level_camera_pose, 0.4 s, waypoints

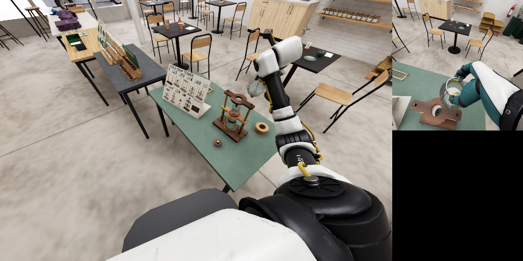R 326 350 610, -26 89 39, 83 0 55, 44, tips 15 15 125, 23 75 125, 6 73 125, -10 43 56, -22 41 51. Base. Camera 781, 0 79 61, 100 0 0
R581587403474589539583500555044t500500500i500500500m500500500r500500500l500500500 B500500500

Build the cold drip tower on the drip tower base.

R564585403473589537581500559030t503532492i498483496m500484495r500499500l501499500
